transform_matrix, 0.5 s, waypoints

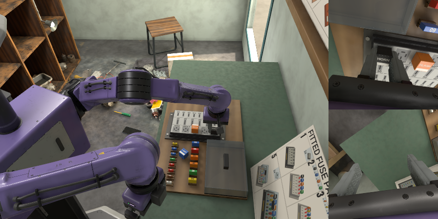R 489 3 293, 0 0 -100, 0 100 0, 94. L 480 501 69, -6 17 -98, -95 -31 1, 27. Base. Camera 701 -223 905, -39 61 -69, 88 47 -7
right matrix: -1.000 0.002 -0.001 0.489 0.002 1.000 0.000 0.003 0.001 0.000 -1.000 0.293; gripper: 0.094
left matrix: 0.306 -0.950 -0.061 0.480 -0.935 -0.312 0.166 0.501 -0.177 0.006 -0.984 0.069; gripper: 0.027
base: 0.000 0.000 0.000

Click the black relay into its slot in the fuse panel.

right matrix: -1.000 0.002 0.000 0.489 0.002 1.000 0.001 0.002 0.000 0.001 -1.000 0.293
left matrix: 0.316 -0.947 -0.058 0.480 -0.932 -0.321 0.170 0.499 -0.180 0.001 -0.984 0.071; gripper: 0.040
